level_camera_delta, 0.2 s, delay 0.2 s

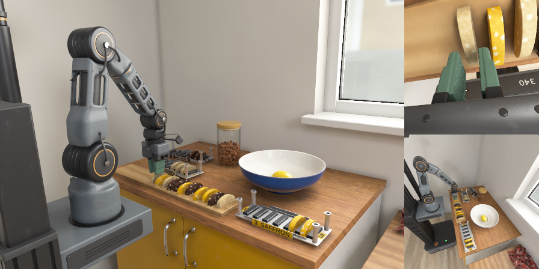R -178 402 1101, -1 100 -1, 72 0 -69, 19. Base. Camera 1362, -1 24 97, 100 3 0

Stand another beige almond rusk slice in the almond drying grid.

R504522504500501500493 B500500500
